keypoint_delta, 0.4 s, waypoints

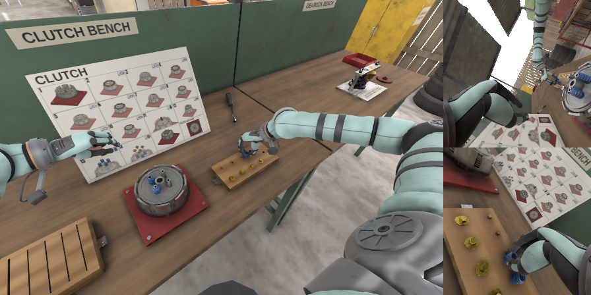R 116 504 473, 0 100 0, -84 0 55, 11, tips 13 29 104, 20 52 105, 5 53 105. L -260 356 338, 42 70 58, -71 65 -27, 5, tips 13 -27 105, 13 -52 106, 6 -37 62. Base. Head -29 41. Camera 551, 3 71 70, 100 -5 0

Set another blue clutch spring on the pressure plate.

R488454494491500505510500493t500510496i499494498m500494498 L499500500498503498504497500t500500500i500500500m500500500 B500500500
